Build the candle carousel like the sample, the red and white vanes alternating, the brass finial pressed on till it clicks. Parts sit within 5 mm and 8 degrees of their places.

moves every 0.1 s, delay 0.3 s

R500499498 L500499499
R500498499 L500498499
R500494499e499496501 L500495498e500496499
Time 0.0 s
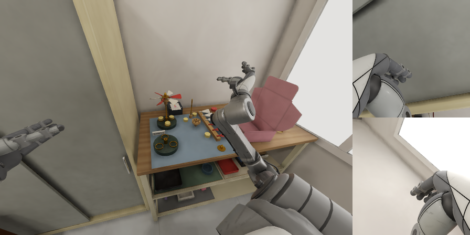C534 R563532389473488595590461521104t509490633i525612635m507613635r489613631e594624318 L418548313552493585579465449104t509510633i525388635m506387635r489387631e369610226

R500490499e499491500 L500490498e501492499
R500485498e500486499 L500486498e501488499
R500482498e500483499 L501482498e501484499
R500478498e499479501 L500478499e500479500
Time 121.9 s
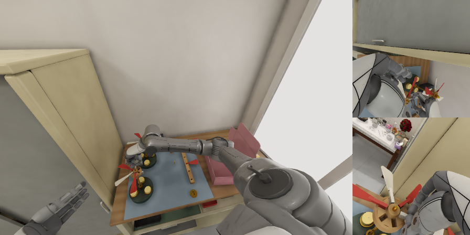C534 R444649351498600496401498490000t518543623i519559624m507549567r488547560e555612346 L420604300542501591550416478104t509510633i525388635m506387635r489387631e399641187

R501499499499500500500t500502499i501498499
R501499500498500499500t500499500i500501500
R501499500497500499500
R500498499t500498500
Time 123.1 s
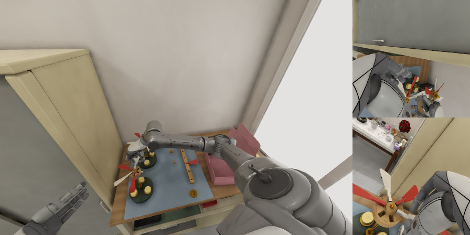C534 R448643353498600496400498493006t517535623i518567624m507547575r489543568e559609347 L420604300542501591550416478104t509510633i525388635m506387635r489387631e399641187

R533514514501519499500m500500502
R532515514501519499500m500500502
R531515514501519500500m500500502
R532516514500519500500m500500502
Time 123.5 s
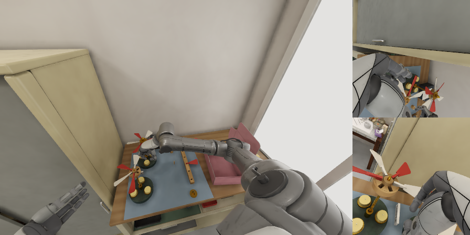C534 R462647360498600496402499518007t517534623i518568624m507547576r489543571e573612341 L420604300542501591550416478104t509510633i525388635m506387635r489387631e399640187

R532517514500519499500m500500502
R532517514501519499500
R531518513501519499500
R531518513501519499500
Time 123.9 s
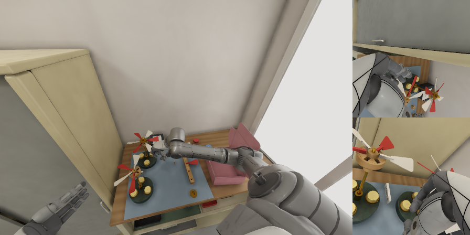C534 R476654366497600497411499545007t517534623i518568624m507547579r489543571e584616333 L420604300542501591550416478104t509510633i525388635m506387635r489387631e399640187

R531518513501519499500
R530518513501519499500
R530519513500519498500
R530520513501519498500
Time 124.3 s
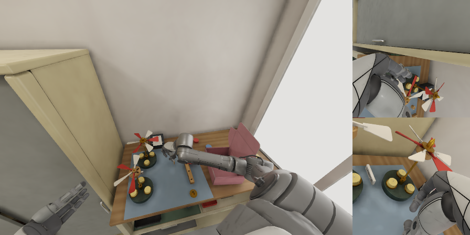C534 R489662372498600498427500568007t517534623i518568624m507547580r489543571e591621323 L420604300542501591550416478104t509510633i525388635m506387635r489387631e399640187

R529521513501519499500
R529521513501519499500
R529521513501519499500
R528523512501519499500
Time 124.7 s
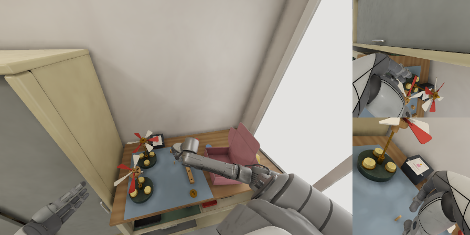C534 R502670379499600499448500586007t517534623i518568624m507547580r489543571e594626315 L420604300542501591550416478104t509510633i525388635m506387635r489387631e399641187

R527527512500518499500
R526530511500516499500
R518527508501510499500
R510521504
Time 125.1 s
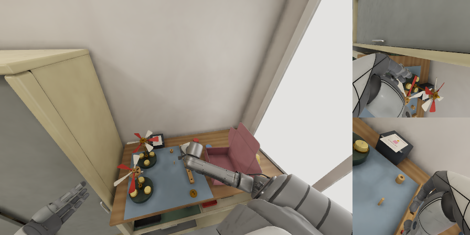C534 R515679385499600500474500597007t517534623i518568624m507547580r489543571e593632307 L420604300542501591550416478104t509510633i525388635m506387635r489387631e399641188

R504511501e498501500
R501504499e499499502
R500500499500501500500
R500499499
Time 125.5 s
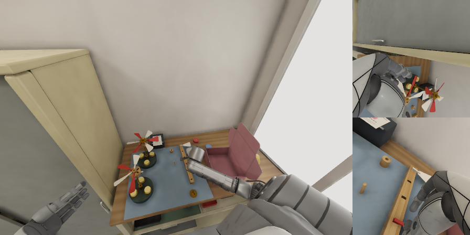C534 R523691388500600500490500599007t517534623i518568624m507547580r489543571e591636302 L420604300542501591550416478104t509510633i525388635m506387635r489387631e399641187

hold
hold
hold
R499499499
